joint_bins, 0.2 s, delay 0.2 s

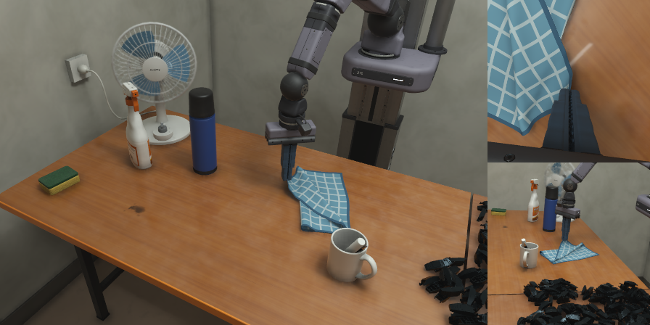R joints 15 53 94 0 32 -53, 498 -116 48, 1 0 -100, 61 -79 0, 2. Torso joints 842. Camera 1369 213 707, -73 -40 -56, -48 88 1

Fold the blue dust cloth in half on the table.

109 113 141 86 132 175 7 128
